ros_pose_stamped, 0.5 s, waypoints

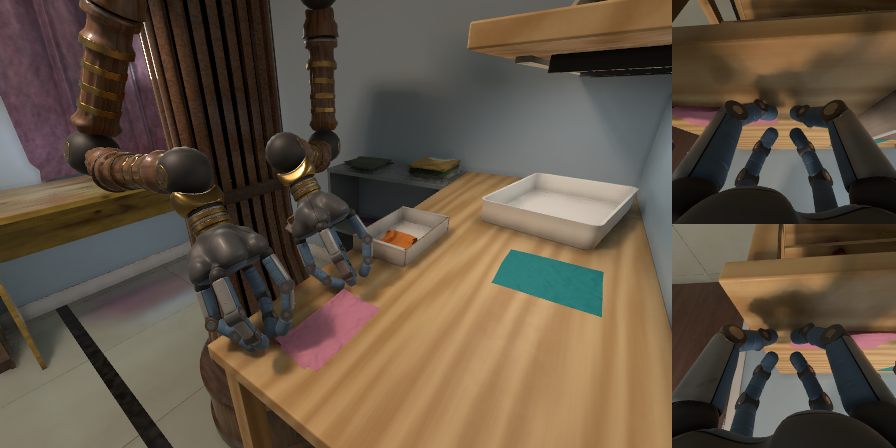R 483 -341 836, 57 -1 -82, 59 70 40, 33, tips 0 -26 179, 26 0 179, 0 26 179, -26 0 179. L 485 -131 835, 58 0 -82, -58 71 -40, 32, tips 0 25 179, 26 0 179, 0 -26 179, -26 0 179. Base. Camera 825 -540 1178, -62 68 -40, 75 66 -4
right_pose: {position: {x: 0.4832, y: -0.3406, z: 0.8357}, orientation: {x: 0.368, y: 0.880, z: 0.112, w: 0.279}}
right_gripper: {position: 0.0327}
right_thumb: {thumb_x: 0.0000, thumb_y: -0.0261, thumb_z: 0.1791}
right_index: {index_x: 0.0263, index_y: 0.0000, index_z: 0.1787}
right_middle: {middle_x: 0.0002, middle_y: 0.0262, middle_z: 0.1789}
right_ring: {ring_x: -0.0256, ring_y: -0.0001, ring_z: 0.1788}
left_pose: {position: {x: 0.4845, y: -0.1306, z: 0.8351}, orientation: {x: -0.363, y: 0.881, z: -0.113, w: 0.280}}
left_gripper: {position: 0.0316}
left_thumb: {thumb_x: 0.0000, thumb_y: 0.0253, thumb_z: 0.1790}
left_index: {index_x: 0.0259, index_y: 0.0000, index_z: 0.1786}
left_middle: {middle_x: 0.0003, middle_y: -0.0259, middle_z: 0.1788}
left_ring: {ring_x: -0.0262, ring_y: -0.0003, ring_z: 0.1791}
base: {forward: 0.0000, left: 0.0000, turn_left: 0.000}

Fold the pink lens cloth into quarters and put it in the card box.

right_pose: {position: {x: 0.4597, y: -0.3471, z: 0.8507}, orientation: {x: 0.368, y: 0.880, z: 0.112, w: 0.279}}
right_gripper: {position: 0.0326}
right_thumb: {thumb_x: 0.0000, thumb_y: -0.0260, thumb_z: 0.1790}
right_index: {index_x: 0.0253, index_y: 0.0000, index_z: 0.1786}
right_middle: {middle_x: 0.0003, middle_y: 0.0260, middle_z: 0.1790}
right_ring: {ring_x: -0.0259, ring_y: 0.0003, ring_z: 0.1796}
left_pose: {position: {x: 0.4608, y: -0.1242, z: 0.8500}, orientation: {x: -0.364, y: 0.881, z: -0.113, w: 0.280}}
left_thumb: {thumb_x: 0.0000, thumb_y: 0.0258, thumb_z: 0.1798}
left_index: {index_x: 0.0255, index_y: 0.0000, index_z: 0.1785}
left_middle: {middle_x: 0.0003, middle_y: -0.0253, middle_z: 0.1788}
left_ring: {ring_x: -0.0263, ring_y: -0.0002, ring_z: 0.1787}
base: {forward: 0.0002, left: -0.0001, turn_left: 0.000}
